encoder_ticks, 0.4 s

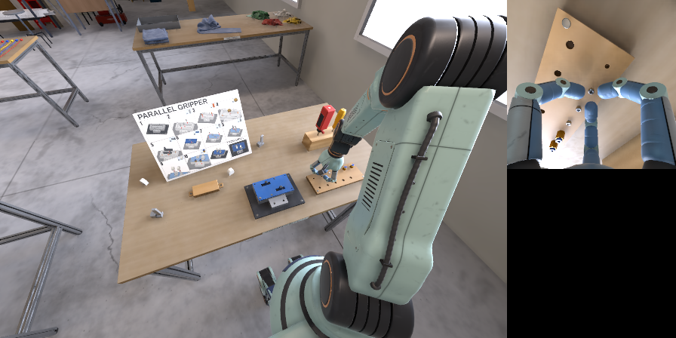R joints 34 26 118 9 30 -41, 340 -243 26, 0 0 -100, 100 -1 0, 19, tips 0 -18 133, 16 8 133, -15 8 133. Torso joints 278. Base. Camera 41 187 658, 55 -19 -81, -32 -95 0
2434,2346,3387,2147,2388,1583,19,0,-18,133,16,8,133,-15,8,133,278,0,0,2048

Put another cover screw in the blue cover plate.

2434,2357,3389,2151,2375,1579,20,0,-18,133,16,9,133,-16,8,132,278,0,0,2048
